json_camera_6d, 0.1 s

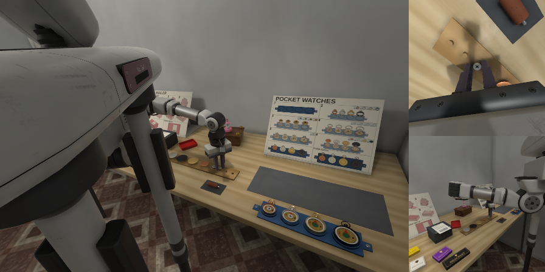R 71 140 862, 11 89 45, -91 27 -31, 20. Base. Camera 548, -11 -89 -45
{"arm": {"position": [0.071, 0.140, 0.862], "rotation": [0.394, 0.373, -0.840, -0.912, 0.272, -0.307], "gripper": 0.020}, "base": [0.000, 0.000, 0.000]}

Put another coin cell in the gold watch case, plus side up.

{"arm": {"position": [0.071, 0.139, 0.862], "rotation": [0.394, 0.373, -0.840, -0.912, 0.272, -0.307], "gripper": 0.012}, "base": [0.000, 0.000, 0.000]}
